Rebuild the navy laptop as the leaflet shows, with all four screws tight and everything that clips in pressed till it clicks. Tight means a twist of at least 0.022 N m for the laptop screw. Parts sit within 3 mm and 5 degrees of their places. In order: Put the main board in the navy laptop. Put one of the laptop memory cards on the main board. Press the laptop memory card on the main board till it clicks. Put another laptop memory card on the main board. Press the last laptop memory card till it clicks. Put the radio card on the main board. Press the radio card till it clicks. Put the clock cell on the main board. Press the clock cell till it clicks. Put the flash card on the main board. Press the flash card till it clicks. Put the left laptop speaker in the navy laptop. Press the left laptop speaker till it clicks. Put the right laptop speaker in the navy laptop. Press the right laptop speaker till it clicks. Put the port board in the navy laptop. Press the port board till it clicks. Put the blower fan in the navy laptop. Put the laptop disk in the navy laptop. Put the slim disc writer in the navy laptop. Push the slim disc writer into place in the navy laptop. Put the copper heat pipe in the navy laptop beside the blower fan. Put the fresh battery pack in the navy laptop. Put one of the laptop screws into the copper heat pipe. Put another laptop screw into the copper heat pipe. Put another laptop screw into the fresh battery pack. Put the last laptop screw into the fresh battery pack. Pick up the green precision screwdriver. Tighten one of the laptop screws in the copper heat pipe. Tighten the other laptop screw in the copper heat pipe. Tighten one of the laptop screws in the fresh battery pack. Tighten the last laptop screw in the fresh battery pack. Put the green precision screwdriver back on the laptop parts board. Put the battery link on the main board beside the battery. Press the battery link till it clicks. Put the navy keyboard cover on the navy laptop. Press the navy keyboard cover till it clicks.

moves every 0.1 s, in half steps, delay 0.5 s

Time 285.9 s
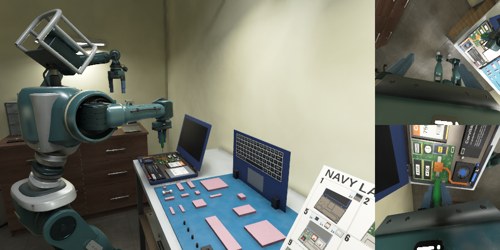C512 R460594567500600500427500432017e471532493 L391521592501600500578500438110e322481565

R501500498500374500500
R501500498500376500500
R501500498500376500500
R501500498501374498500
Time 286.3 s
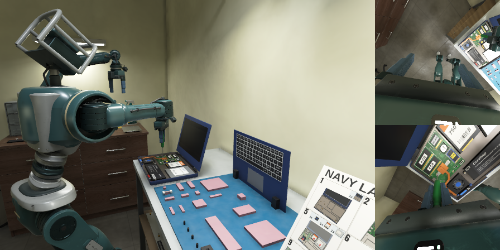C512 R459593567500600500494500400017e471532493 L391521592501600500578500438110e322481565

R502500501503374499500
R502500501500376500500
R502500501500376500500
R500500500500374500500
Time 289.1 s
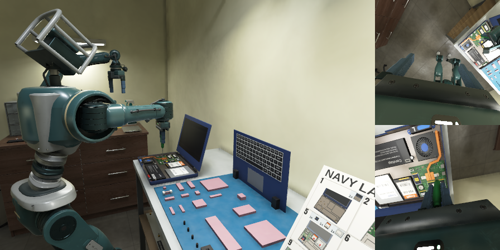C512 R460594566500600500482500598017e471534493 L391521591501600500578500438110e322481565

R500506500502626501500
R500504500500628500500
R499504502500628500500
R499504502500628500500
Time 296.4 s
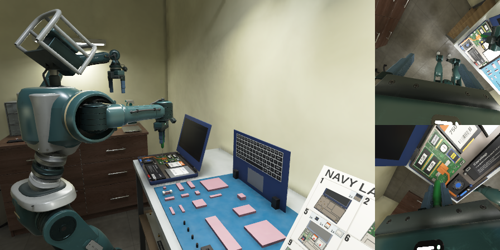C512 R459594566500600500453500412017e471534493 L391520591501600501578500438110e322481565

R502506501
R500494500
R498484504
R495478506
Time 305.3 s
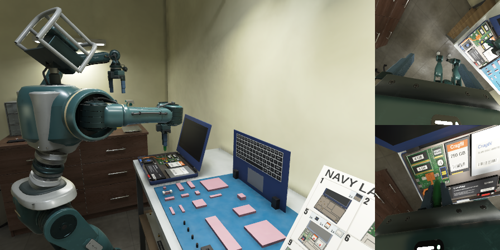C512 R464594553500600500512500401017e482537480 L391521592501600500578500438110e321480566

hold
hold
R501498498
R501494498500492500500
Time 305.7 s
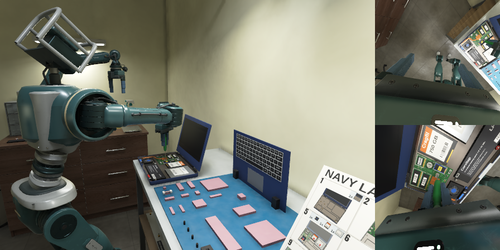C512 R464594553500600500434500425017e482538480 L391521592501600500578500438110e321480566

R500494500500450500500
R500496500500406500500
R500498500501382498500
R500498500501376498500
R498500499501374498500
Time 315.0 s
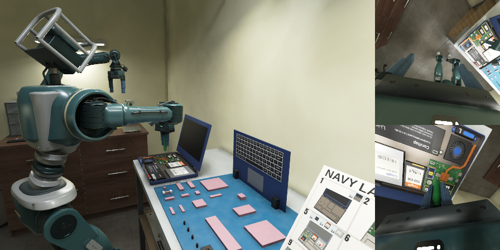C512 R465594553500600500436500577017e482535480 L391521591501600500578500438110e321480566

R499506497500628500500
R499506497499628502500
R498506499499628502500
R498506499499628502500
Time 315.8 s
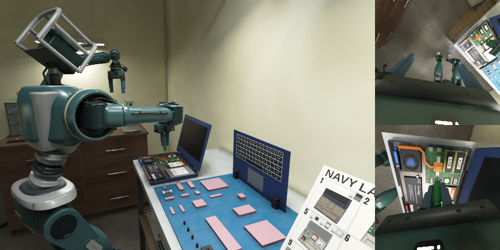C512 R465594553500600500589500545017e482536480 L391521592501600500578500438110e321480566

R500506500500628500500
R499506502500628500500
R501506503499628502500
R502506501500628500500
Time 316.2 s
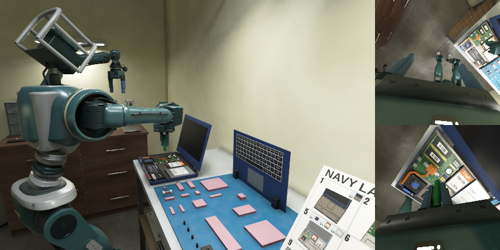C512 R465594553500600500591500459017e482537480 L391521592501600500578500438110e321480566

R502506501500626500500
R502506501500628500500
R503506499500620500500e500502500
R503506499500578500500
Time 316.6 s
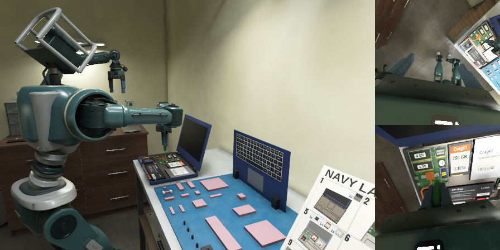C512 R464594553500600500524500403017e482538480 L391521591501600500578500438110e321480566

R503506499500532500500
hold
hold
R501500498
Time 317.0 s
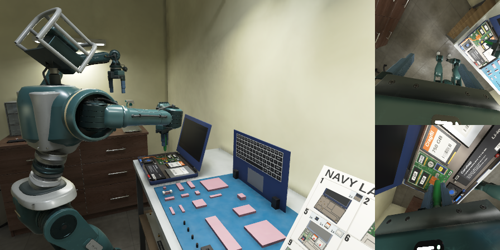C512 R464594554500600500441500420017e481539480 L391520591501600500578500438110e321480566

R501494498500494500500
R500492500500452500500
R500494500500404500500
R500500500501380498500
R500500500501376498500
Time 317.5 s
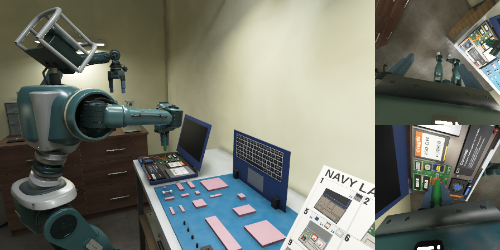C512 R465594554500600500430500428017e481539480 L391521592501600500578500438110e321480566

R498500499500376500500
R498500499500376500500
R501500498501374498500
R501500498501374498500
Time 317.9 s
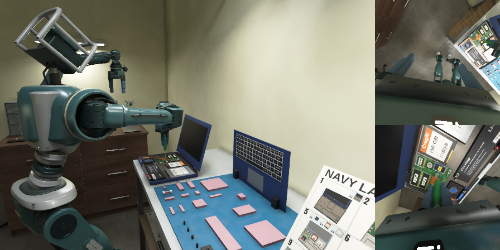C512 R465593553500600500468500405017e482538480 L391521592501600500578500438110e321480566

R501500498501374498500
R500500500500376500500
R502500501500376500500
R502500501500374500500
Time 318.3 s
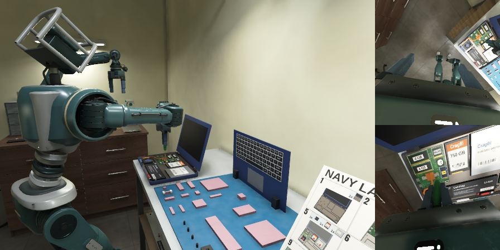C512 R464593553500600500554500416017e482537480 L391521592501600500578500438110e321480566

R502500501501374498500
R500498500501376498500
R501500498500376500500
R503500499500374500500
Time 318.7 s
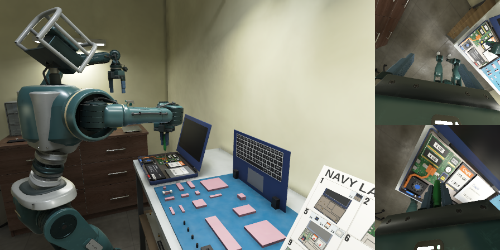C512 R465593553500600500599500490017e482536480 L391521592501600500578500438110e321480566

R502500501500374500500
R501500503501374498500
R499500502501374498500
R500500500501376498500
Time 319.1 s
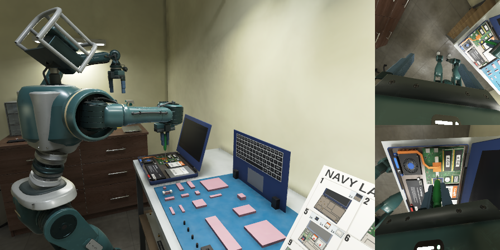C512 R465593553500600500570500571017e482535480 L391521592501600500578500438110e321480566

R500500500498376499500
R499500502498374499500
R499500502500374500500
R499500502500384500500
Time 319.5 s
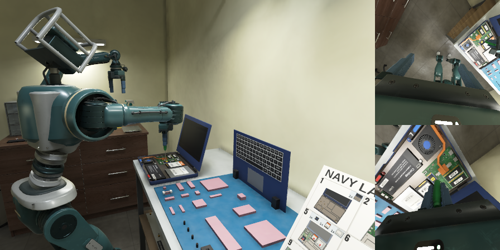C512 R465593553500600500487500599017e482535480 L391521592501600500578500438110e321480566

R500506500500424500500
R500510500500478500500
R500510500500544500500
R501506498500596500500
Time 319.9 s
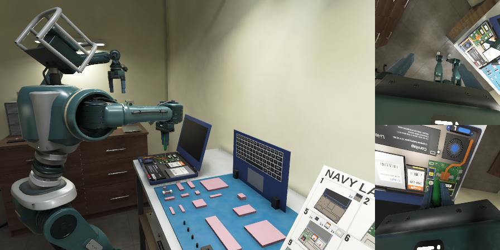C512 R465593553500600500414500552017e482534480 L391521592501600500578500438110e321480566

R501506498500622500500
R501506498500626500500
R501506498500626500500
R501506498500628500500
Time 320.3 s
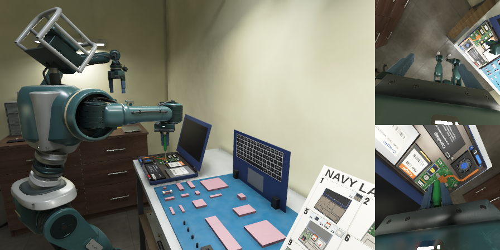C512 R465594554500600500401500515017e482535480 L391521592501600500578500438110e321480566

R501506498499628502500
R501506498499628502500
R499506497500628500500
R499506497500628500500
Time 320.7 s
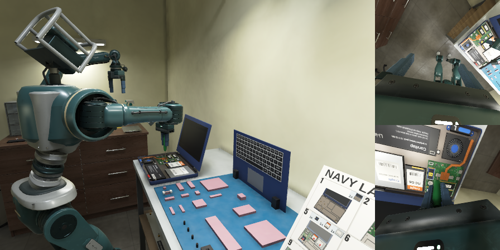C512 R465594553500600500445500583017e482535480 L391521592501600500578500438110e321480566

R499506497499626502500
R500506500499626502500e499500502
R498506499499628502500
R498506499500628500500
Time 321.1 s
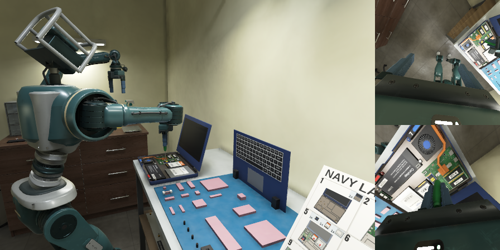C512 R465594553500600500531500595017e482536480 L391521592501600500578500438110e321480566

R498506499500628500500
R500506500499628502500
R500506500499628502500
R499506502499628502500
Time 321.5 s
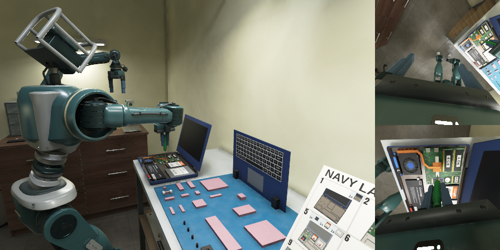C512 R465594553500600500594500535017e482536480 L391521591501600500578500438110e321480566

R499506502500626500500
R500506500500626500500
R502506501500628500500
R502506501499628502500
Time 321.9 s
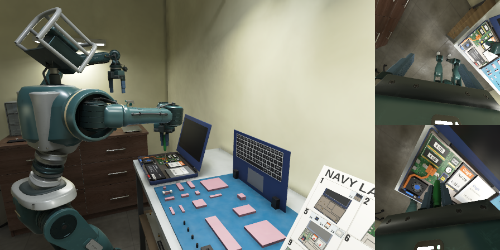C512 R465594553500600500586500448017e482537480 L391521592501600500578500438110e321480566

R502506501499628502500
R502506501500620500500
R502506501500578500500
R501506498500532500500
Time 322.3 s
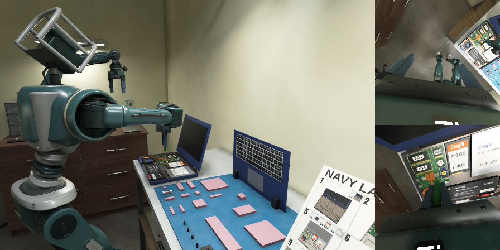C512 R464594553500600500513500401017e482539480 L391521592501600500578500438110e321480566

hold
hold
R500500500
R500494500498492499500
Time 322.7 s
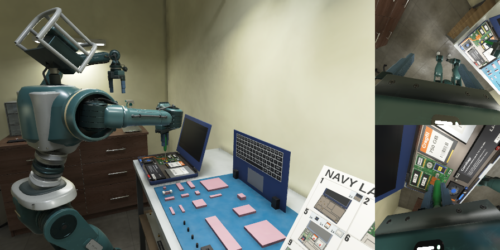C512 R465594554500600500435500424017e481540480 L391521591501600500578500438110e321480566

R500492500498452499500
R500496500500406500500
R501500498500380500500
R501500498500376500500
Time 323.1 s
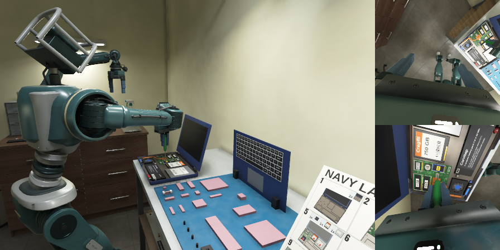C512 R465594553500600501430500428017e481540480 L391521592501600500578500438110e321480566

R500498500500376500500
R500498500501374498500
R498500499501374498500
R499502497500376500500
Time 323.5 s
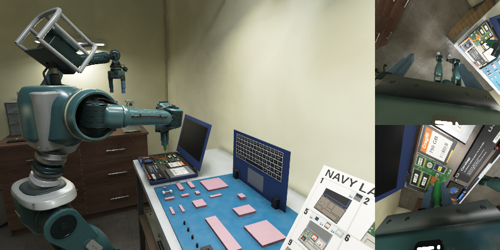C512 R464593553500600500468500405017e481539480 L391521592501600500578500438110e321480566

R501500498500376500500
R503500499500374500500
R502500501500374500500
R502500501500376500500
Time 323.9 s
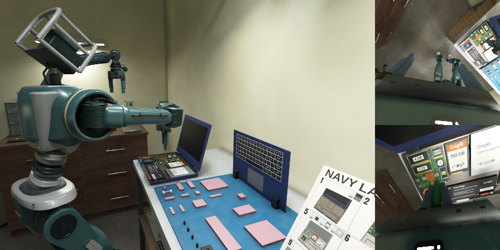C512 R465593553501600500554500416017e482538480 L391521592501600500578500438110e321480566

R500500500500376500500
R500500500500374500500
R500498500500374500500
R502498501500374500500
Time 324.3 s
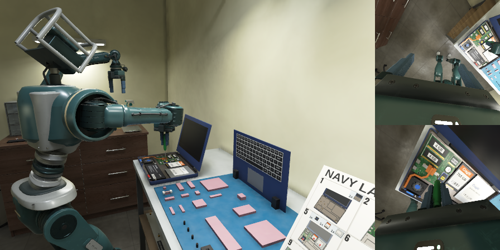C512 R465593553500600500600500490017e482537480 L391521592501600500578500438110e321480566

R502500501501376498500
R502502501501376498500
R500500500500374500500
R499500502500374500500
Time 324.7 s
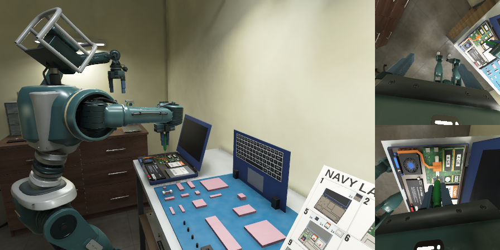C512 R465593553500600500570500572017e482536480 L391521592501600500578500438110e321480566

R499500502500376500500
R499500502500376500500
R499498502500374500500
R499500502501382498500
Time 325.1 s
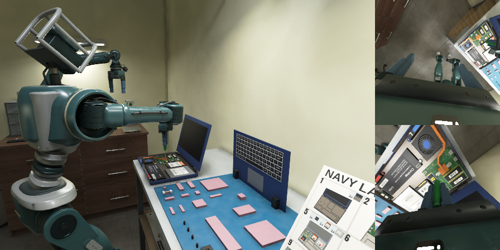C512 R465593553500600500487500599017e482535480 L391521592501600500578500438110e321480566

R500506500501424498500
R500512500500478500500
R501510498500546500500
R501508498500596500500
